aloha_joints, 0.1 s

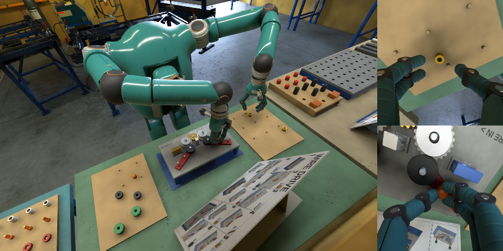R joints 106 21 -88 73 104 -78 -44, 466 70 91, -1 2 -100, -43 90 2, 3, tips 0 -11 145, 12 10 146, -12 10 147. L joints 77 90 -79 122 -88 73 -74, 365 337 58, 0 0 -100, -54 -84 0, 42, tips 0 30 146, 12 -29 147, -12 -29 147. Torso joints 485. Base. Camera 809 -193 650, -62 26 -74, 46 89 -7
[1.343, 1.575, -1.371, 2.124, -1.537, 1.278, -1.297, 0.34, 0.000, 0.030, 0.146, 0.012, -0.029, 0.147, -0.012, -0.029, 0.147, 1.848, 0.375, -1.540, 1.275, 1.816, -1.354, -0.774, 0.03, 0.000, -0.011, 0.145, 0.012, 0.010, 0.146, -0.012, 0.010, 0.147, 0.485, 0.000, 0.000, 0.000]

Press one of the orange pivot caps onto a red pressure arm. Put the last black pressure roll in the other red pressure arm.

[1.298, 1.549, -1.390, 2.115, -1.586, 1.236, -1.283, 0.26, 0.000, 0.026, 0.146, 0.012, -0.025, 0.147, -0.012, -0.025, 0.147, 1.848, 0.375, -1.539, 1.277, 1.817, -1.355, -0.772, 0.02, 0.000, -0.012, 0.145, 0.012, 0.011, 0.146, -0.012, 0.011, 0.147, 0.485, 0.000, 0.000, 0.000]
